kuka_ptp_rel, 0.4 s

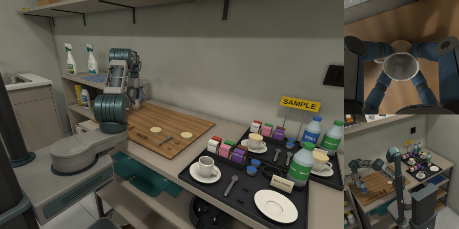R joints 7 -44 42 63 0 76 99, 613 275 934, 0 0 -100, 47 -88 0, 46, tips 0 -32 157, 32 0 157, 0 33 157, -34 0 157. Torso joints 549. Base. Camera -165 -596 1319, 75 54 -39, 59 -80 3

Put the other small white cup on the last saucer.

PTP_REL {A1 6.56, A2 -5.13, A3 -6.88, A4 3.90, A5 0.05, A6 2.89, A7 -8.62}
GRIP(31.8)
SET_torso({t1 -0.9})
